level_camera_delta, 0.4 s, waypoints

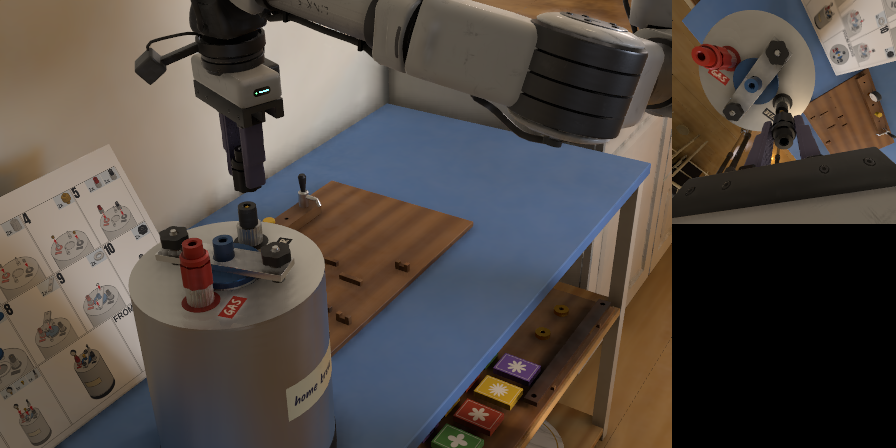R -118 426 850, 1 100 -1, -56 1 83, 29. Base. Camera 776, -2 51 86, 100 5 0

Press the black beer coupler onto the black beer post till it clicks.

R497514494500499501471 B499500500
